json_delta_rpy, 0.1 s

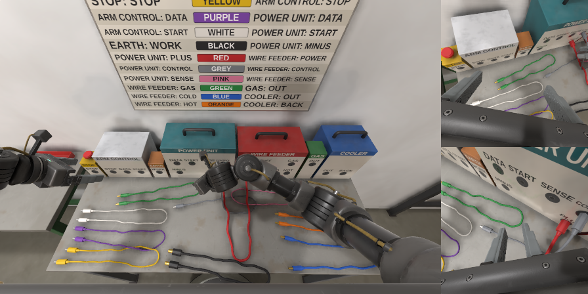R 491 73 152, 40 39 -83, 70 -71 0, 27. L 440 416 315, 50 -28 -82, -48 -88 0, 110. Base. Head 0 51. Camera 126 0 820, 62 0 -78, 0 -100 0

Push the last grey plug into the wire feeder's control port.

{"right": {"position": {"x": -3.4, "y": 7.0, "z": -4.3}, "rotation": {"roll": 0.1, "pitch": -0.2, "yaw": 4.1}}}
